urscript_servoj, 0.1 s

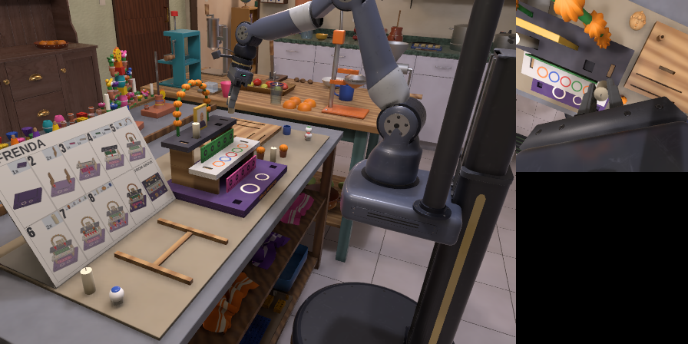R joints 6 35 73 12 61 -49, 598 -15 239, 20 16 -97, 62 -78 0, 21. Torso joints 502. Base. Camera 14 1088 595, 36 -83 -44, -91 -41 4
servoj([0.1038, 0.6169, 1.2799, 0.2068, 1.0671, -0.8585])
rq_move(206)
set_torso([0.502])
set_base([0.000, 0.000, 0.0000])

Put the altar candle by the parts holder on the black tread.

servoj([0.0290, 0.6438, 1.2531, 0.1731, 1.0355, -0.6807])
rq_move(221)
